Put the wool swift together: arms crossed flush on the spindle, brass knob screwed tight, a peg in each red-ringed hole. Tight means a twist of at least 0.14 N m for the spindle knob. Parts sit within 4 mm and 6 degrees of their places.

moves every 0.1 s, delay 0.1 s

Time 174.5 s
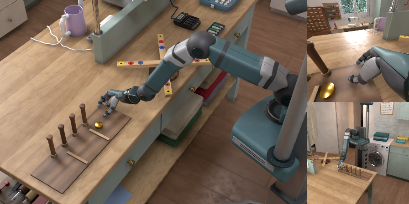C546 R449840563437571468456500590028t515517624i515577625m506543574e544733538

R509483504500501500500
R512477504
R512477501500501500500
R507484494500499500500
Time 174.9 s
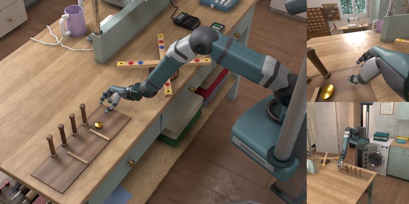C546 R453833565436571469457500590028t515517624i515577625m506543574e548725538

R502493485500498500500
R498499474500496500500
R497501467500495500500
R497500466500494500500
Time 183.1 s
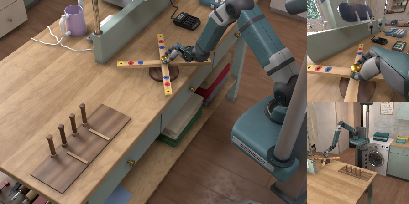C546 R517824631429570507511500599015t515527624i515568625m506545563e578711566

R500500500500500499500
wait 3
Rt500505499i500495499
Rt500501500i500499500
Rt500498500i500502500
Rt500496500i500504500
Rt500492500i500507500m500499503
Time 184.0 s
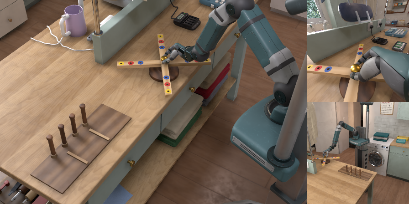C546 R517824631430571507510500599018t515525625i515570625m506545563e578711566

Rm500499507
Rm500498507
Ri500501500m500499507
hold
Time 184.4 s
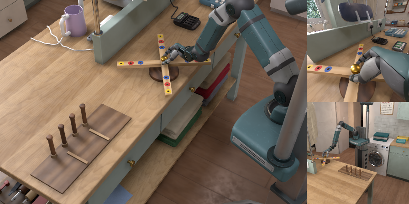C546 R517824631430571507510500599026t514518625i515576626m506543571e578711566

Rm500500503
hold
hold
R500495500501499499500
R500486500501498498500m500501501
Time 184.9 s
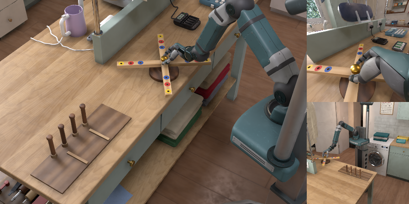C546 R517823631430571507510500600027t515518625i515576626m506543573e578710565

R499483500502495493500t500501500i500499500
R498487501503491487500
R495493502504485480500t500502500i500498500
R494495502505480474500
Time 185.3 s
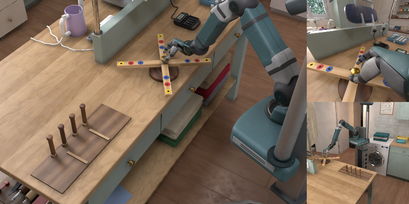C546 R516819631442582503497495600026t515519625i515575626m506544574e580706562

R492495502506474470500t501503499i501496499
R492496501506469468500t500501500i500499500
R491497501506464466500t500503500i500497500
R490498500505460466500t501508499i501492499m500500498
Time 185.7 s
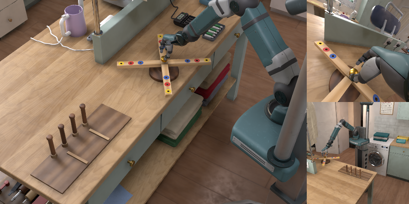C546 R515818631484599495454497589022t515521624i515573625m506544574e579705561

R490499498504458468500t500503500i500497500m500499500
R492501497503456470500t500499500i500501500m500500501
R493502496502454472500t499498501i499502501m500500501
R494503495500453474500t500499500
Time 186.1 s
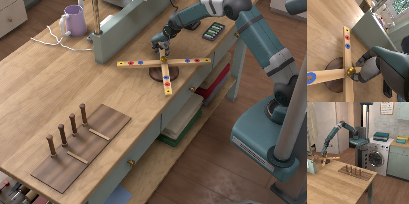C546 R513818631529596505415523547019t515523624i515570625m506543574e573712563

R496503494499453476500t500503500i500497500
R498503493497452478500t500501500i500499500
R500503494496453481500t500501500i500499500
R502503495495457484500
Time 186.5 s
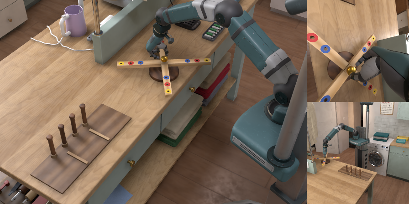C546 R513818629546584529415551486017t515525624i515569626m506544574e568720564

R502502496494463487500t500501500i500499500
R502501497494468490500
R503502498495475492500
R503503499496482495500
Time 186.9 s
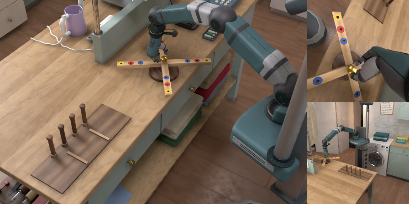C546 R513819628542580543440560447016t515525624i515569626m506544574e565726565

R502505499497488497500t500505500i500494500
R500507499
R500508500499499499500t500505500i500493500
R500505501500502500500t500504500i501493500
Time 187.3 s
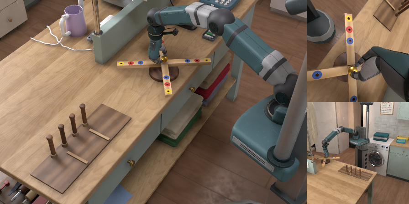C546 R514821628539580546448560440008t515530624i515563626m506544574e564729566

R499502502500510500500t500504500i501493500
R497501504500524500500t499501500i500497499
R496501507500539500500t501507498i501492497m500500499
R497501510500550500500m500500497
